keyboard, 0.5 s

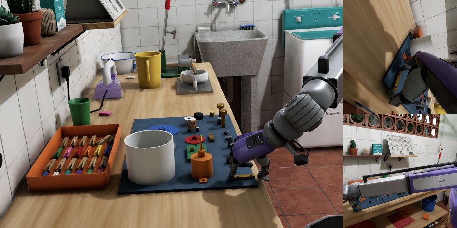R 153 493 965, -2 88 47, -100 -2 0, 34, tips 16 9 122, 15 81 123, 6 36 87, -9 31 79, -18 32 70. Base. Camera 513, -2 32 95, 100 6 0

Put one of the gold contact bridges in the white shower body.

> x6 thumb 0 5 0 index 0 5 -1
